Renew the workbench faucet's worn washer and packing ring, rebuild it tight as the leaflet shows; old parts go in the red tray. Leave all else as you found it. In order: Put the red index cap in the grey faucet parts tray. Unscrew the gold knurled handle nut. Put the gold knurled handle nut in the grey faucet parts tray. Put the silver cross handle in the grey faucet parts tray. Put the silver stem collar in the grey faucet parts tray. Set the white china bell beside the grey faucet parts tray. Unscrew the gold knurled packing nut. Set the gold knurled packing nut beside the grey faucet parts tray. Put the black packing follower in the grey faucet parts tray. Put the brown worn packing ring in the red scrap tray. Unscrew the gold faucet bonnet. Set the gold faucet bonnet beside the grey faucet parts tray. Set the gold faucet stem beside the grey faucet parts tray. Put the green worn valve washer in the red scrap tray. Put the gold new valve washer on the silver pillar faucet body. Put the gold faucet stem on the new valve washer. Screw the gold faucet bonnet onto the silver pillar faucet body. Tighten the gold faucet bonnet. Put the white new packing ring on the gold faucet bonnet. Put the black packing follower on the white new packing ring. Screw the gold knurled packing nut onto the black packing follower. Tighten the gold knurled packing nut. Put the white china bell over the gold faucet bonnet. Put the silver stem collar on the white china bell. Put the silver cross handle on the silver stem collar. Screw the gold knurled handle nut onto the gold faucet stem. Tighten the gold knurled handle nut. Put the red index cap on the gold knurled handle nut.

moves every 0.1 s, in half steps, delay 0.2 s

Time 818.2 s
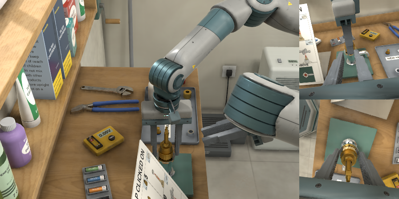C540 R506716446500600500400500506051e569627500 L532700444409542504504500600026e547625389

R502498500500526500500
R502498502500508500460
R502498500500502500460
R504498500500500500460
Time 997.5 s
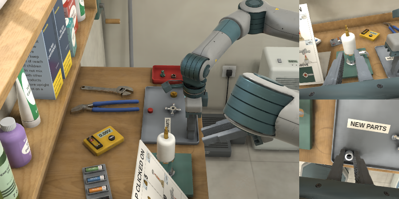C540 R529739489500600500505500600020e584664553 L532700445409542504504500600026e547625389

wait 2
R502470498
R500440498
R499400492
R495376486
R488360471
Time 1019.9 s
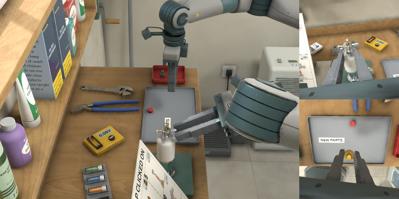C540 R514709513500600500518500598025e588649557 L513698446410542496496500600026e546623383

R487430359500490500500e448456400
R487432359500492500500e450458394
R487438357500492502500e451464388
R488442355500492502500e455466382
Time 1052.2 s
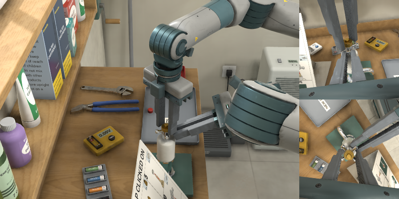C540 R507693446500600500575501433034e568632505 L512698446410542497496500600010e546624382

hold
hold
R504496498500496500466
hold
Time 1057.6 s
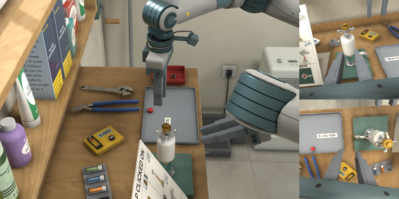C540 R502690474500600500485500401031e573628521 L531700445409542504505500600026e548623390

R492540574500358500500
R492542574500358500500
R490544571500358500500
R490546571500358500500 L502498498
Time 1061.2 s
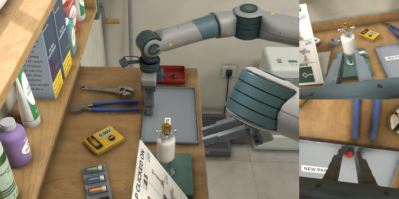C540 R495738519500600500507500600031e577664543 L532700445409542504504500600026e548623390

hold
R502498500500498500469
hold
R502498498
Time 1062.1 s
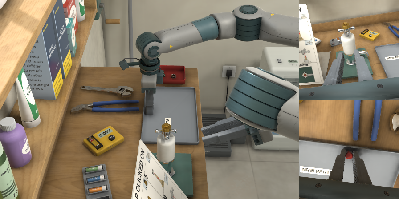C540 R495740519500600500506500600019e577665543 L532700445409542504504500600026e548623390

R506410478
R509388459
R513380435
R515380417
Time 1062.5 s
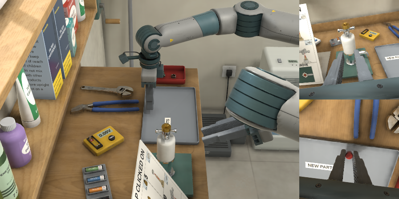C540 R495731518500600500506500600019e578662544 L532700445409542504504500600026e548623390

R518388403
R519394393
R519400385
R520406381
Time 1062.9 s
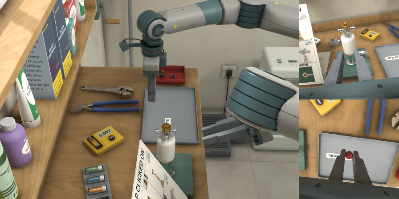C540 R497713505499600500506500600019e576652540 L532700445409542504504500600026e548623390

R522414377500498498500
R522418373
R524422372500498500500
R525428368
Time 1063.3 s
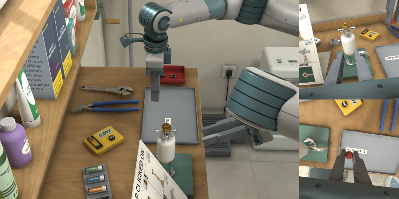C540 R500698486500600500506500600019e573643531 L532700445409542504504500600026e548623390

R525436366
R523446363
R523464369
R519484383
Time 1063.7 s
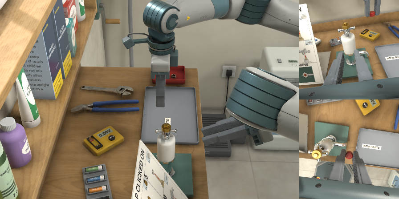C540 R503687465500600500505500600019e570636519 L532700445409542504504500600026e548623390

R517510413
R510524445
R508524473
hold
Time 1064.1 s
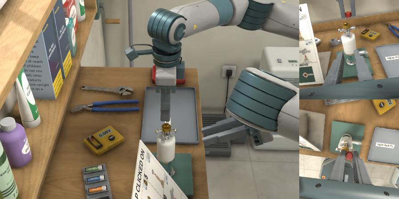C540 R506685448500600500505500600019e568634505 L532700444409542504504500600026e548623390

hold
hold
hold
hold
hold
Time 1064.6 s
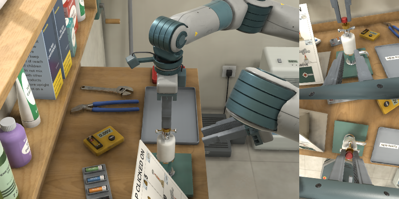C540 R507688446500600500505500600019e567635504 L532700445409542504504500600026e548623390

R502500502
R502500504
hold
hold
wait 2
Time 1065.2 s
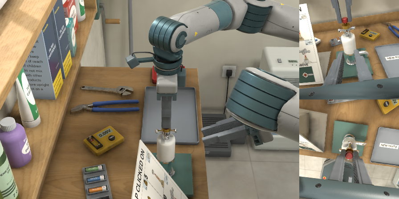C540 R506688446500600500505500600019e567636504 L532700445409542504504500600026e548623390

hold
R502500498
R502502498
R504506498
R504510500
R504510500
R502512502
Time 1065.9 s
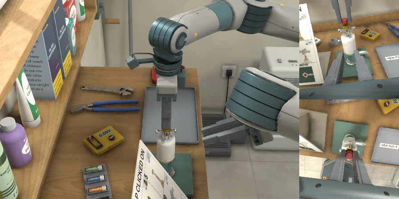C540 R506689446500600500505500600019e567636504 L532700445409542504504500600026e548623390

R502512500
R502512500
R502516500
R502518500
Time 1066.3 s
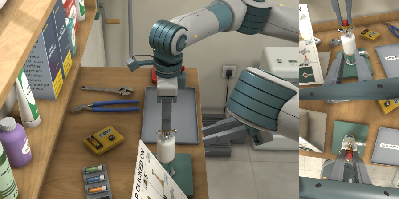C540 R506690446500600500505500600019e567637505 L532700445409542504504500600026e548623390

R502516500
R502500500
hold
hold
hold
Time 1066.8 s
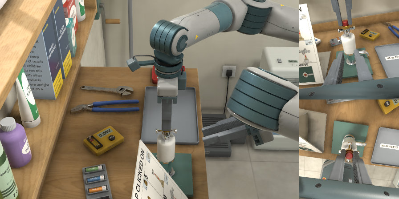C540 R507690446499600500505500600019e567637505 L532700445409542504504500600026e548623390

hold
hold
R502500500500500500513
hold
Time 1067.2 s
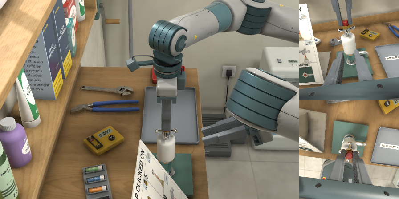C540 R506690446500600500505500600019e567637505 L532700445409542504504500600026e548623390

hold
hold
R504494500
R504484500
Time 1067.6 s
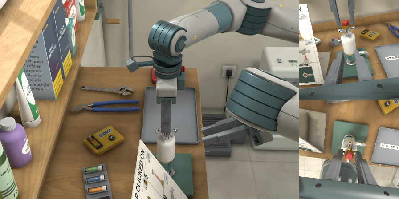C540 R506691446500600500505500600032e567637504 L532700445409542504504500600026e548623390

R504470500
R504448498
R502430498500498500528
R504416498
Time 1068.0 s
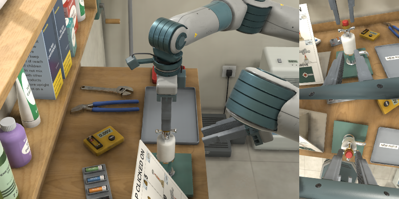C540 R506688446500600500505500600032e567636504 L532700445409542504504500600026e548623390

R504412500
R504420500
R502438500
R502460500
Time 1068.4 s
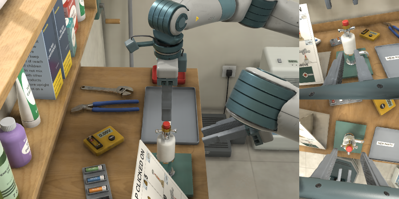C540 R506675446500600500504500600060e568630501 L532700445409542504504500600026e548623390

hold
hold
R504496500
hold
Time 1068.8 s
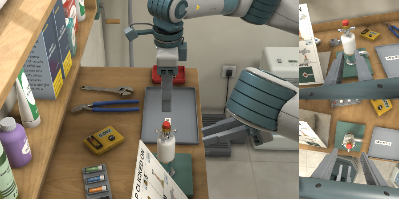C540 R506669446500600500504500600060e569626498 L532700445409542504504500600026e548623390

hold
hold
hold
hold
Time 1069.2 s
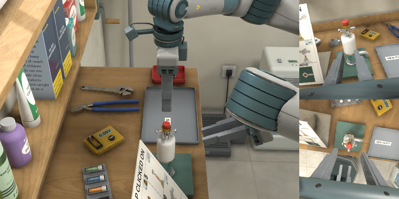C540 R506669446500600500504500600060e570625498 L532700445409542504504500600026e548623390

hold
hold
hold
hold
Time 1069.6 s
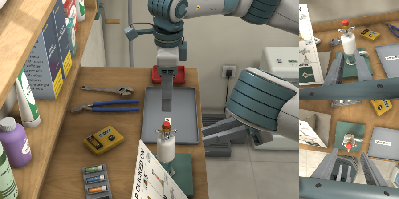C540 R506669446500600500504500600060e570625498 L532700445409542504504500600026e548623390

done
